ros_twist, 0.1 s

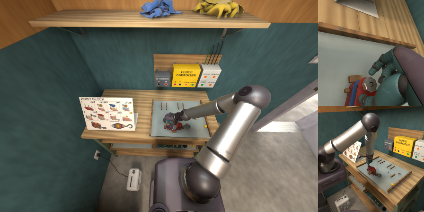R 462 92 86, 0 -1 -100, 54 84 -1, 24, tips 15 19 124, 15 74 125, 7 43 74, -10 40 66, -22 39 59. Base. Camera 19 155 865, 63 2 -78, 3 -100 0

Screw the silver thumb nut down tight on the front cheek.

twist: {linear: {x: 0.004, y: -0.002, z: 0.001}, angular: {x: 0.00, y: 0.00, z: 0.00}}
gripper: {position: 0.024}
thumb: {thumb_x: 0.000, thumb_y: 0.000, thumb_z: 0.000}
index: {index_x: 0.000, index_y: 0.000, index_z: 0.000}
middle: {middle_x: 0.000, middle_y: 0.000, middle_z: 0.000}
ring: {ring_x: 0.000, ring_y: 0.000, ring_z: 0.000}
little: {little_x: 0.000, little_y: 0.000, little_z: 0.000}
cmd_vel: {linear: {x: 0.000, y: 0.000}, angular: {z: 0.00}}
